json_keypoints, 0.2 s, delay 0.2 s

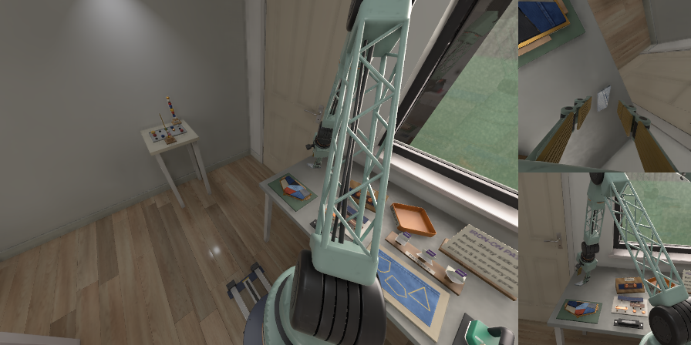R 537 -660 94, 28 -37 -88, 69 -56 46, 67. Base. Camera 47 161 808, 59 -43 -68, -59 -80 0
{"arm": {"points": [503.0, -615.4, 200.2, 507.2, -636.0, 74.4, 567.0, -684.5, 114.1]}, "base": [0.0, 0.0, 0.000]}

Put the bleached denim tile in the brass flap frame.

{"arm": {"points": [512.1, -627.0, 199.8, 513.3, -642.3, 74.5, 569.1, -688.2, 105.2]}, "base": [-0.1, 0.0, 0.000]}
